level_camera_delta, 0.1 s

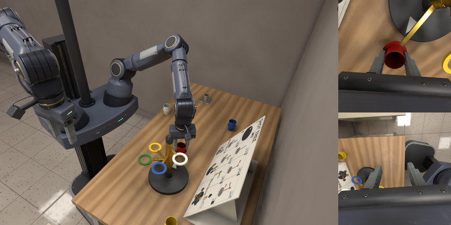R -297 457 470, 0 100 0, -89 0 45, 54. L 71 742 701, 0 100 0, -100 0 -8, 39. Base. Camera 816, 1 61 79, 100 -2 0

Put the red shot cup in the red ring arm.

R500500500 L500500500500500500525 B500500500
